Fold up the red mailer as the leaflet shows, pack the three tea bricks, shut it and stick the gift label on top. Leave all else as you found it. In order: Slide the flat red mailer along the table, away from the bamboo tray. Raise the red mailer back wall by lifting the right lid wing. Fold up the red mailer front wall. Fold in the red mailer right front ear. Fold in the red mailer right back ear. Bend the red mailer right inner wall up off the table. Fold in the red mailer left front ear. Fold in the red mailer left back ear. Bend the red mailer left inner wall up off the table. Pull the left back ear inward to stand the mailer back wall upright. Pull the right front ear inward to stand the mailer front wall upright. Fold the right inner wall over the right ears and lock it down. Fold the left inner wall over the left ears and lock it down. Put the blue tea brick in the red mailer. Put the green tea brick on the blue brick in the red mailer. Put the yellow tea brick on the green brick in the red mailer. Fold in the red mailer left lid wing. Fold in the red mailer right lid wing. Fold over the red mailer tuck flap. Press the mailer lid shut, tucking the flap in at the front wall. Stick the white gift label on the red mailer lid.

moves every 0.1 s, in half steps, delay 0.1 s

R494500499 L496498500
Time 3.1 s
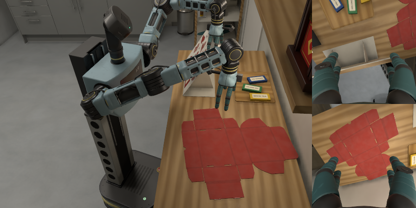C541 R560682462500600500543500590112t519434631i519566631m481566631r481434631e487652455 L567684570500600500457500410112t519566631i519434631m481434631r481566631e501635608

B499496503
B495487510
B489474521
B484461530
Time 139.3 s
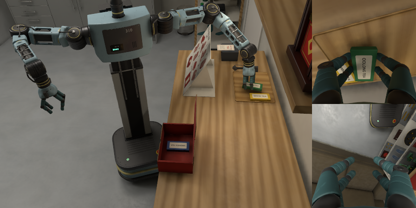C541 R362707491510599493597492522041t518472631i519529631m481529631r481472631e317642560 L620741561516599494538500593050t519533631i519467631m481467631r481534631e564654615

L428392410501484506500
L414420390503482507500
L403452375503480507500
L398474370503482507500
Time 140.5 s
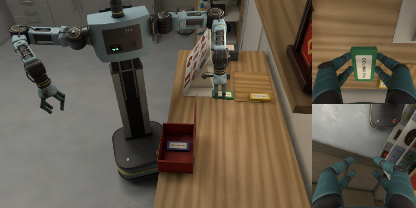C541 R361707491510599493597492522041t518472631i519529631m481529631r481472631e317642560 L560724519507600499516500599050t519533631i519467631m481467631r481533631e569655594

L331500511e502500457
L331502502e500502430
L333502486e493500398
L339504467500500500500
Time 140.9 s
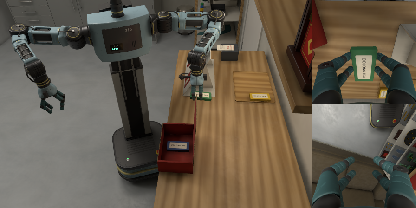C541 R361707491510599493597492522041t518472631i519529631m481529631r481472631e317642560 L532724519506600499515500599050t519533631i519467631m481467631r481533631e568656583

L359504443498500498500
L383504420499500496500
L419504397497500495500
L449502384497498495500
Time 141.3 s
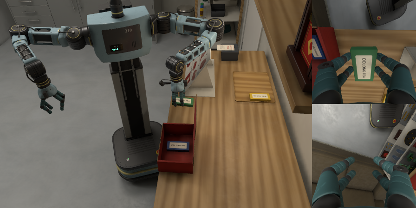C541 R361707491510599493597492522041t518472631i519529631m481529631r481472631e317642560 L511725507509600500515499599050t519533631i519467631m481467631r481533631e561657558

L471502376497498495500e435502401
L482500373497498493500e429500408
L487500370497500493500e422498412
L487500370495500493500
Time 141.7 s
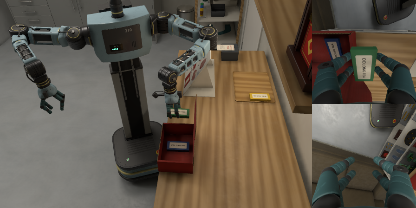C541 R361707491510599493597492522041t518472631i519529631m481529631r481472631e317642560 L506726485512599500514498599050t519533631i519467631m481467631r481533631e549657542

L486502372495500493500
L487508378495498493500
L490534401
L494564429497500495500
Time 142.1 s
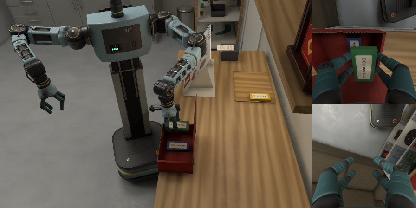C541 R361707491510599493597491522041t518472631i519529631m481529631r481472631e317641560 L503728464516599500512498599050t519533631i519467631m481467631r481533631e533659530

L501592461
L504602482
L505590497
L506568501
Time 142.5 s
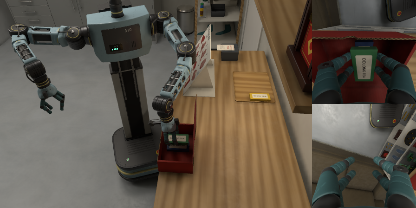C541 R361707491510599493597491522041t518472631i519529631m481529631r481472631e317641560 L503743459517598499513498599050t519533631i519467631m481467631r481533631e524668527

L505538503
hold
hold
hold
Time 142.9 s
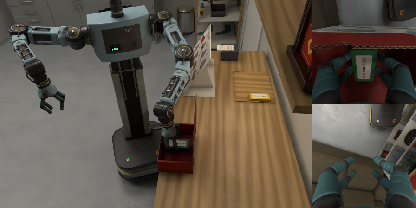C541 R361707491510599493597491522041t518472631i519529631m481529631r481472631e317641560 L503748459517598498513499599050t519533631i519467631m481467631r481533631e523671527

L502498502498500500500
hold
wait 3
L503498503
L505498505
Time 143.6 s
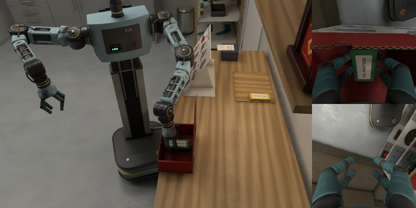C541 R361707491510599493597491522041t518472631i519529631m481529631r481472631e317641560 L503748459518598498513500599050t519533631i519467631m481467631r481533631e523670527

hold
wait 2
Lt500495500i500509499m500509499r500491499
Lt500498500i500503500m500503500r500497500
Lt500501500i500499500m500499500r500501500
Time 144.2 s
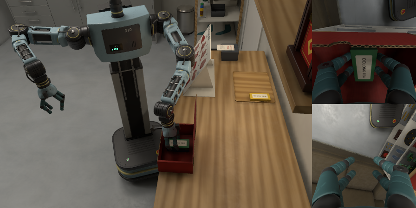C541 R361707491510599493597491522041t518472631i519529631m481529631r481472631e317641560 L504748459518598498513500599051t519533631i519466631m481467631r481534631e523670527

Lt500503500i500497500m500497500r500503500
Lt500505500i500496500m500496500r500505500
Lm500496500r500504500
hold
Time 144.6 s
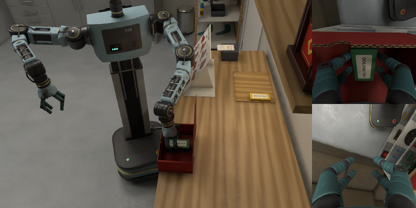C541 R361707491510599493597491522041t518472631i519529631m481529631r481472631e317641560 L504748459518598498513500599059t519538631i519463631m481463631r481538631e523670527

Lr500501500
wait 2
L506456499502500502500e513472499
L509412498501500504500e527452500
L514382503501500506500e540440503
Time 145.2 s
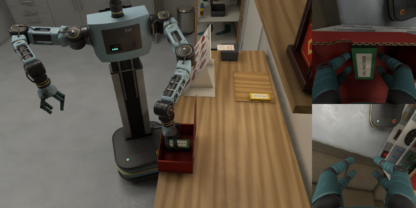C541 R361708491510599493597491522041t518472631i519529631m481529631r481472631e317642560 L504743459517599498513500599060t519539631i519462631m481462631r481539631e526667527

L512384517501500506500e548446513
L515416553501500506500e570458533
L514448591501502506500e587472549
L515476631503502507500e603480571
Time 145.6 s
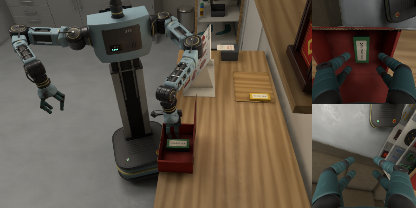C541 R361707491510599493597491522041t518472631i519529631m481529631r481472631e317642560 L506727465513599498513501599061t519539631i519462631m481462631r481539631e537659532

L516488655503502507500
L516494670503502507500
L518494672503502507500
L527496668505502507500
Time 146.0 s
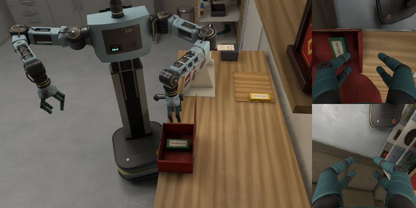C541 R361707491510599493597491522041t518472631i519529631m481529631r481472631e317642560 L508725492510599497515502599061t519539631i519462631m481462631r481539631e555657548

L545496660505502507500
L582494634505500507500
L618492603505500507500
L646492570
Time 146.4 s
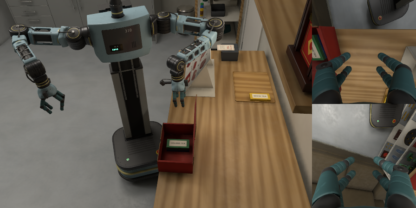C541 R361707491511599493597491522041t518472631i519529631m481529631r481472631e317642560 L520724515506600498515501599061t519539631i519462631m481462631r481539631e567657573

L660494545
L667498522
L671500504501500496500
L672500492
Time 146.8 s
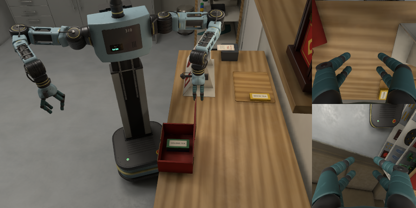C541 R361707491510599493597491522041t518472631i519529631m481529631r481472631e317642560 L547724520504600499515500599061t519539631i519462631m481462631r481539631e569655592

L671498490499500494500
L671500496500500492500
L671500506500500492500
L668504526498500491500
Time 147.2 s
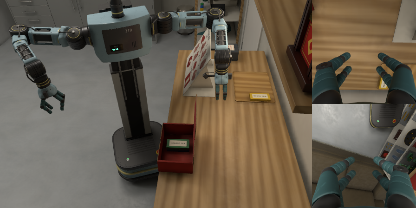C541 R361707491510599493597491522041t518472631i519529631m481529631r481472631e317642560 L576724519506600499516500599061t519539631i519462631m481462631r481539631e568655595

L664506546498500489500
L657508567498500489500
L648514579498500489500
L633526582498500489500
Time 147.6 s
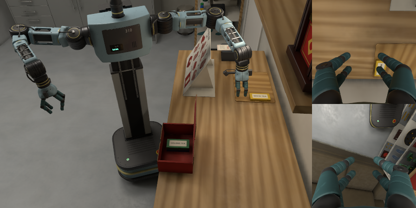C541 R361707491510599493597491522041t518472631i519529631m481529631r481472631e317642560 L603726528510599498516500599061t519539631i519462631m481462631r481539631e568655598

L619542579498500489500
L603562569498500489500
L587572559500498490500
L559556540
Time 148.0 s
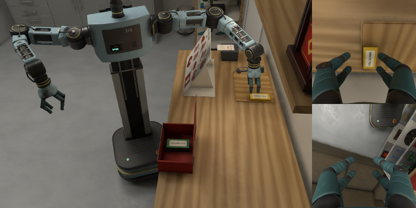C541 R361707491510599493597491522041t518472631i519529631m481529631r481472631e317642560 L621735539515599497515500599061t519539631i519462631m481462631r481539631e568656598

L530530523
hold
hold
hold
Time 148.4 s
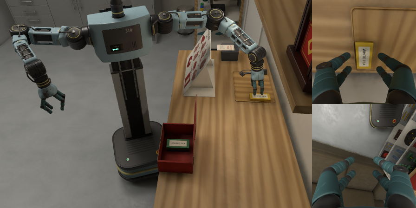C541 R361707491510599493597492522041t518472631i519529631m481529631r481472631e317642560 L625739542517599498515500599061t519539631i519462631m481462631r481539631e568657597

hold
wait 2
L496500499
hold
hold
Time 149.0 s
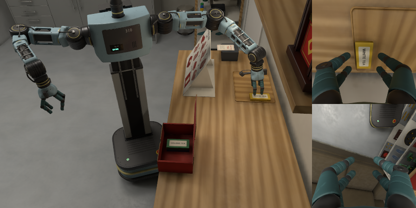C541 R361707491510599493597492522041t518472631i519529631m481529631r481472631e317642560 L625739542517598498515500599061t519539631i519462631m481462631r481539631e568657596

hold
L508530500501500513500
L515560497502500525500
L515576495503500523500
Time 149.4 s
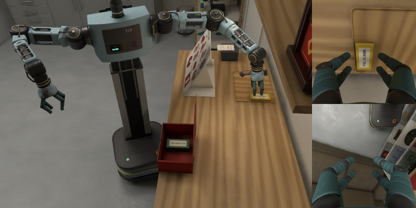C541 R361707491510599493597491522041t518472631i519529631m481529631r481472631e317642560 L626743542511599499515500599061t519539631i519462631m481462631r481539631e568660591

L509568496
L502542500
hold
L497502503
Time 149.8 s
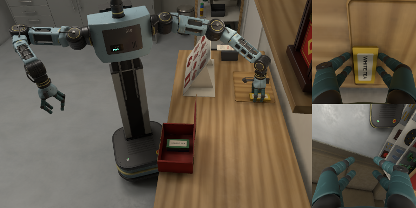C541 R362707491510599493597492522041t518472631i519529631m481529631r481472631e317642560 L627752541505600500515500599061t519539631i519462631m481462631r481539631e567665582

hold
hold
hold
Lt500488500i500512500m500512500r500488500
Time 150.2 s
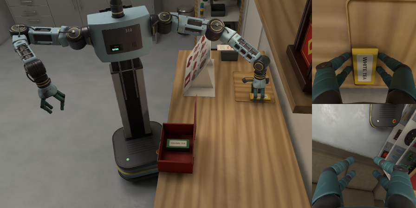C541 R361707491510599493597492522041t518472631i519529631m481529631r481472631e317642560 L627752541506600499515500599061t519539631i519462631m481462631r481539631e567666582

hold
Lt500489500i500511500m500511500r500488500
Lt500500499i500504499m500503499r500498499
Lt500496499i500510498m500509498r500493498
Lt500493498i500515497m500514497r500488497
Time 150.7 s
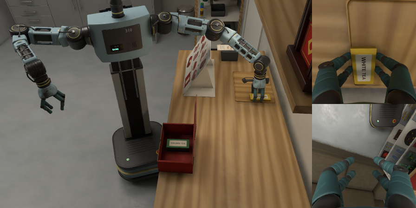C541 R361707491510599493597492522041t518472631i519529631m481529631r481472631e317642560 L627752541506600499515500599051t519534631i519466631m481467631r481534631e567665582

Li500513497m500512497
hold
Lm500511498
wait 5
L498496502
hold
hold
hold
L496452499
